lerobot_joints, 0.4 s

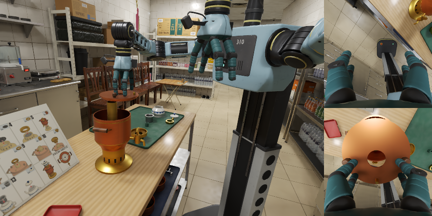R joints 81 27 -70 81 -101 104 -15, 540 -123 350, 0 0 -100, -41 -91 0, 81, tips 18 -52 132, 19 46 133, -19 57 131, -19 -56 131. L joints 124 59 -97 123 -63 99 -25, 364 198 463, 0 0 -100, 0 -100 0, 112, tips 19 66 131, 19 -66 131, -19 -66 131, -19 66 131. Torso joints 848. Base. Camera 650 602 510, -34 -89 -31, -94 35 5
{"right_j1.pos": 81.0, "right_j2.pos": 27.2, "right_j3.pos": -70.4, "right_j4.pos": 80.8, "right_j5.pos": -101.1, "right_j6.pos": 103.6, "right_j7.pos": -15.1, "right_grip.pos": 73, "right_thumb_x.pos": 18.1, "right_thumb_y.pos": -51.9, "right_thumb_z.pos": 132.1, "right_index_x.pos": 18.6, "right_index_y.pos": 45.6, "right_index_z.pos": 132.8, "right_middle_x.pos": -18.6, "right_middle_y.pos": 56.6, "right_middle_z.pos": 131.5, "right_ring_x.pos": -18.6, "right_ring_y.pos": -56.3, "right_ring_z.pos": 131.0, "left_j1.pos": 123.8, "left_j2.pos": 58.8, "left_j3.pos": -96.9, "left_j4.pos": 123.0, "left_j5.pos": -63.3, "left_j6.pos": 98.9, "left_j7.pos": -24.6, "left_grip.pos": 100, "left_thumb_x.pos": 18.6, "left_thumb_y.pos": 66.1, "left_thumb_z.pos": 131.0, "left_index_x.pos": 18.6, "left_index_y.pos": -66.1, "left_index_z.pos": 131.1, "left_middle_x.pos": -18.6, "left_middle_y.pos": -66.1, "left_middle_z.pos": 131.1, "left_ring_x.pos": -18.6, "left_ring_y.pos": 66.1, "left_ring_z.pos": 131.0, "t1.pos": 848.4, "forward.pos": 0.0, "left.pos": 0.0, "turn_left.pos": 0.0}

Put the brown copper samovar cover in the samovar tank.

{"right_j1.pos": 80.9, "right_j2.pos": 28.1, "right_j3.pos": -70.1, "right_j4.pos": 82.4, "right_j5.pos": -100.8, "right_j6.pos": 103.9, "right_j7.pos": -14.4, "right_grip.pos": 100, "right_thumb_x.pos": 18.6, "right_thumb_y.pos": -87.9, "right_thumb_z.pos": 116.1, "right_index_x.pos": 18.6, "right_index_y.pos": 97.1, "right_index_z.pos": 108.1, "right_middle_x.pos": -18.6, "right_middle_y.pos": 56.9, "right_middle_z.pos": 131.4, "right_ring_x.pos": -18.6, "right_ring_y.pos": -56.6, "right_ring_z.pos": 131.0, "left_j1.pos": 124.2, "left_j2.pos": 59.0, "left_j3.pos": -96.6, "left_j4.pos": 123.9, "left_j5.pos": -62.8, "left_j6.pos": 98.9, "left_j7.pos": -23.9, "left_grip.pos": 100, "left_thumb_x.pos": 18.6, "left_thumb_y.pos": 66.1, "left_thumb_z.pos": 131.0, "left_index_x.pos": 18.6, "left_index_y.pos": -66.1, "left_index_z.pos": 131.1, "left_middle_x.pos": -18.6, "left_middle_y.pos": -66.1, "left_middle_z.pos": 131.1, "left_ring_x.pos": -18.6, "left_ring_y.pos": 66.1, "left_ring_z.pos": 131.0, "t1.pos": 848.5, "forward.pos": 48.7, "left.pos": 36.3, "turn_left.pos": -6.3}
